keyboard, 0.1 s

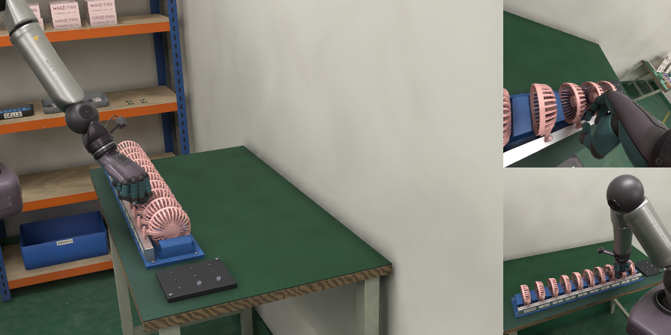R -304 550 1372, -3 100 4, 89 4 -45, 0, tips 17 36 107, 19 53 108, 7 43 68, -10 40 61, -20 38 56. Base. Camera 1408, -2 32 95, 100 5 0

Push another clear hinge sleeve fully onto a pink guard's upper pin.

> f2 s1
